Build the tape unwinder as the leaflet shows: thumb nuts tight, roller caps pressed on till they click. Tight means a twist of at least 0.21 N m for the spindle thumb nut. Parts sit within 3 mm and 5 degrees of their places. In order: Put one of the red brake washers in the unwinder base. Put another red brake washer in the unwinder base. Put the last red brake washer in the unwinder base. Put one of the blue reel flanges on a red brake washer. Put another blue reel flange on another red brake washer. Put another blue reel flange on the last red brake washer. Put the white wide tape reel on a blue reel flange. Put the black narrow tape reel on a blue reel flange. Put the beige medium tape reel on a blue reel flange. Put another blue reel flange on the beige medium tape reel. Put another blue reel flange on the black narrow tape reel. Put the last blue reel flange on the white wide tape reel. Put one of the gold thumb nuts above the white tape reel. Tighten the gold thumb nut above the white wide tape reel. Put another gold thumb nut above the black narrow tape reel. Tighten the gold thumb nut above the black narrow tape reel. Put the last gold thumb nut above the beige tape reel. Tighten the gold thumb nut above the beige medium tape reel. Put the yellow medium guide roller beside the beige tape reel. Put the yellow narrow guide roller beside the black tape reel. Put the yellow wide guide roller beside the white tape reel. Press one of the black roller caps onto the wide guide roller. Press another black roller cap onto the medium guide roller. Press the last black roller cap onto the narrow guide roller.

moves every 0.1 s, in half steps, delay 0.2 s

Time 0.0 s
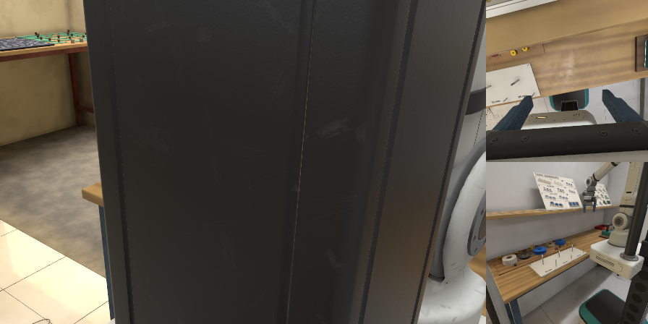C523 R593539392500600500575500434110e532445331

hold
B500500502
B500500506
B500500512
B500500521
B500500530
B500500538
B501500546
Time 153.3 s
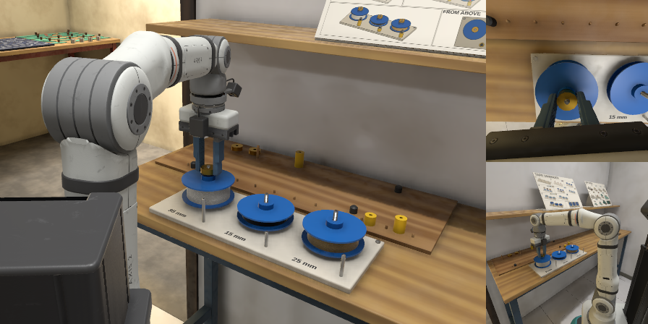C523 R485598460500600500576500435031e461539371

R498500499500618500500
R498500499500618500500
R498500499502620501500
R498500499502620501500
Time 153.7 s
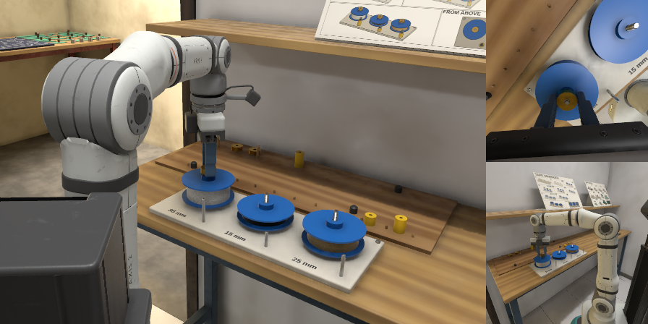C523 R485598460500600500500500400031e461539371

R498500501500620500500
R498500501500620500500
R498500501502620501500
R498500501502620501500
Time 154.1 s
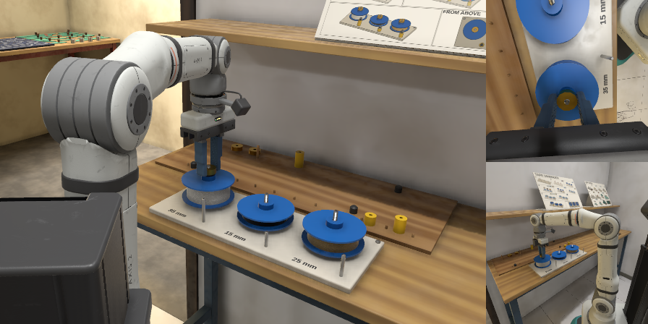C523 R485598460501600500423500436031e461539371

R498500501502604501500
R498500501500560500500
R498500501500522500500
hold
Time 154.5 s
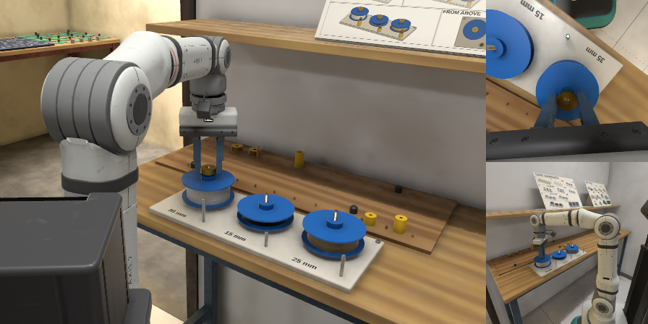C523 R485598460500600500400500501031e461539371

hold
R499500502502498501510
R499500502502498501509
hold
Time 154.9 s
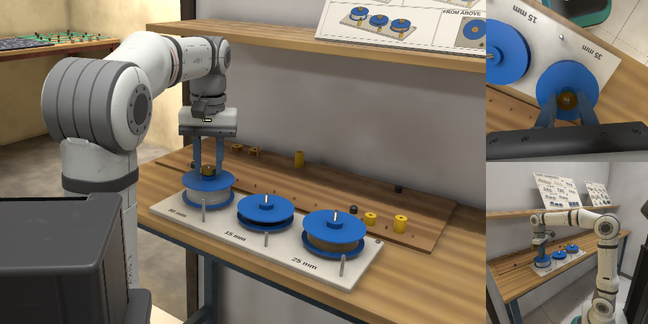C523 R484598460500600500400500503034e461539371

hold
R500500500500484500500
R500500500500440500500
R500500500500400500500
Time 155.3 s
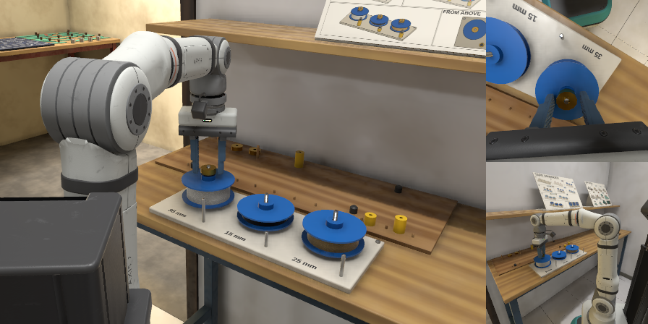C523 R484598460500600501400500498040e461539370

R500500500500382500500
R500500500500378500500
R500498500500378500500
R500498500500378500500
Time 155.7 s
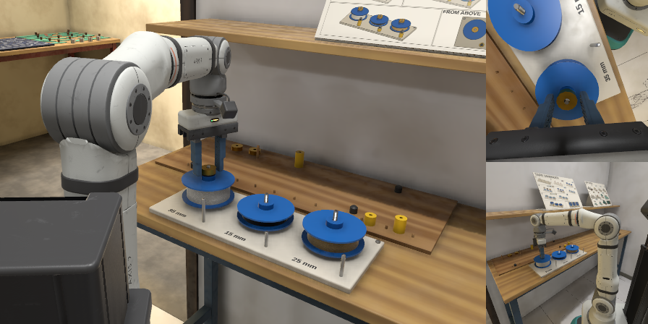C523 R484598460500600501431500427040e461539370

R500500500500378500500
R500500500500378500500
R500500500500378500500
R500500500500378500500
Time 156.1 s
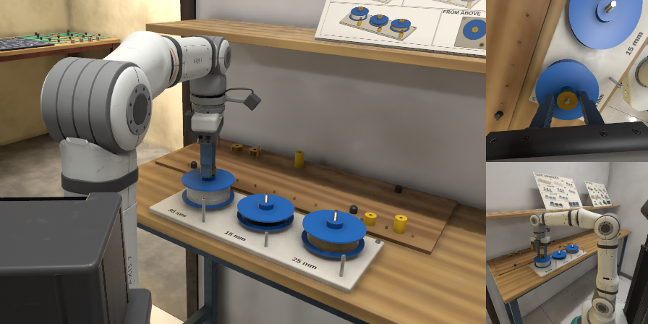C523 R484598460500600500514500401040e461539370

R500500500500378500500
R501500498500376500500
R501500498500376500500
R500500500500378500500
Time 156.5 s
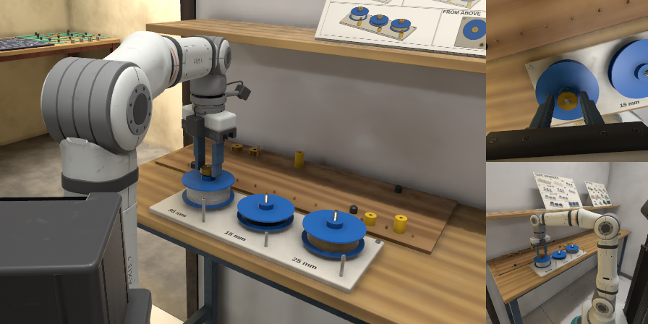C523 R484598460500600500586500449040e461539370

R500500500501378498500
R500498500501378498500
R498498499500378500500
R500500500500378500500
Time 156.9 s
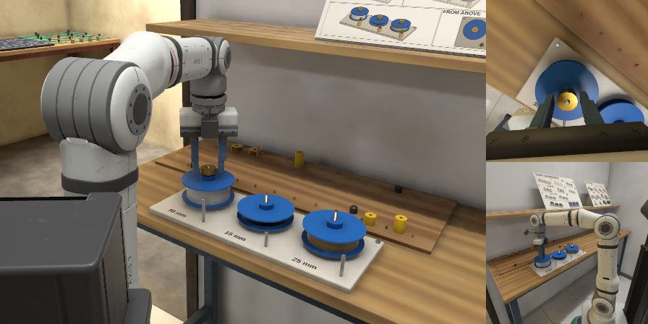C523 R484598460500600501594500535040e461539370

R500500500500378500500
R500500500500378500500
R500500500500378500500
R500500500500382500500
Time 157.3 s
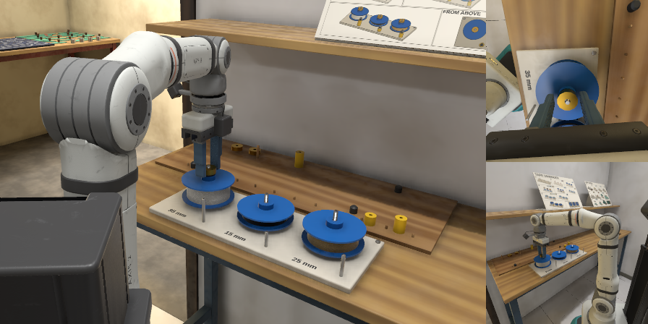C523 R484598460500600500532500595040e461539370

R500500500500394500500
R500500500500416500480
R500498500500454500500
hold
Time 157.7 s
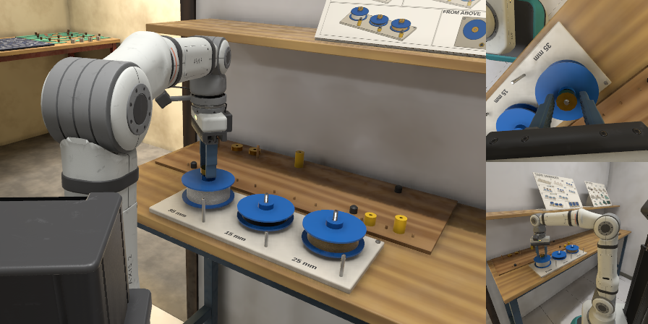C523 R484598460500600500457500591038e461539371

hold
R500500500500514500500
R500500500500558500500
R500500500500598500500
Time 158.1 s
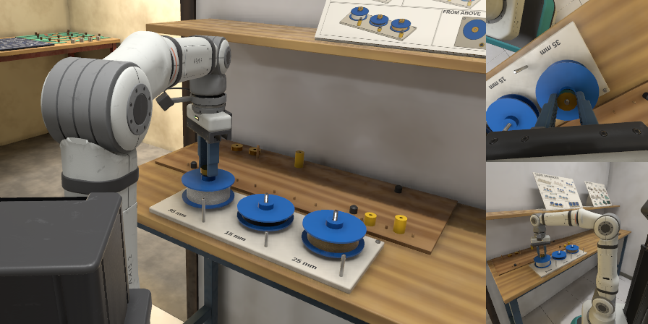C523 R484598460500600500455500589029e461539371

R500500500500614500500
R500500500501616498500
R500500500501616498500
R500500500500616500500
